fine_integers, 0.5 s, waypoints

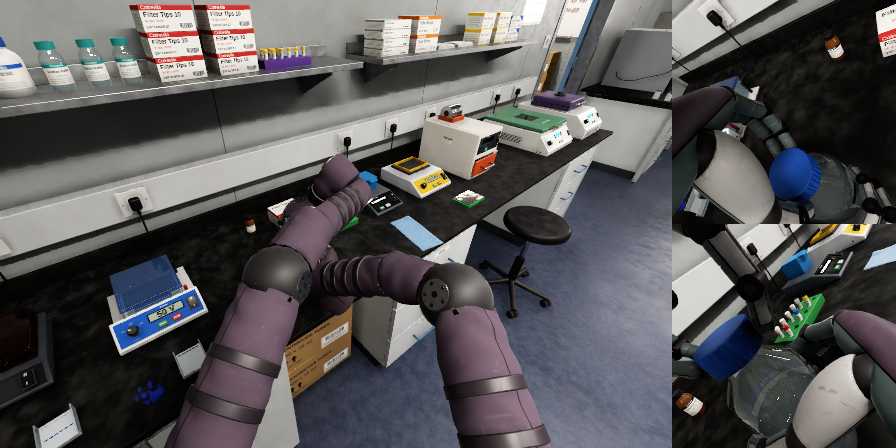R 775 191 91, 51 79 -34, 84 -54 0, 68, tips 16 -1 140, 21 81 141, 4 83 141, -12 85 136, -28 80 121. L 769 185 173, 0 1 -100, -19 -98 -1, 51, tips 15 -9 140, 24 -74 140, 6 -75 140, -9 -32 70, -22 -32 63. Camera 62 10 722, 81 9 -58, 11 -99 0
77460,19081,9056,-19309,-10523,-13605,6821,1554,-135,13989,2097,8100,14055,450,8271,14054,-1233,8496,13609,-2763,7977,12058,76850,18506,17281,-31181,2969,91,5082,1498,-864,13969,2385,-7421,14028,636,-7472,14036,-919,-3189,6984,-2201,-3186,6264

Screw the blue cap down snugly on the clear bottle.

77467,19072,9054,-19293,-10509,-13605,5357,1512,2666,13788,2017,6457,13772,396,7234,13858,-1254,8028,13507,-2784,7711,12066,76856,18512,17264,-31180,2975,100,4351,1507,-1227,13972,2343,-7097,14088,584,-6938,14042,-919,-3188,6994,-2197,-3189,6205
